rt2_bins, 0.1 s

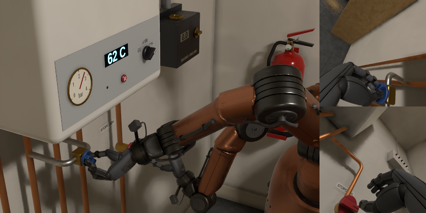R 565 99 808, 100 0 0, 0 -23 97, 26, tips 13 20 105, 18 59 105, 3 59 105, -10 59 102. L 535 455 993, 100 0 0, 0 -69 73, 7, tips 12 -29 104, 17 -47 106, 4 -49 103, -10 -49 103. Camera -86 1220 1583, 44 -79 -42, -88 -48 -1

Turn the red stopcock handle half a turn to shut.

0 140 125 126 115 127 128 171 128 128 128 128 128 128 128 128 128 128 128 128 120 128 128 128 128 128 216 128 130 128 128 126 128 128 126 128 128 126 128
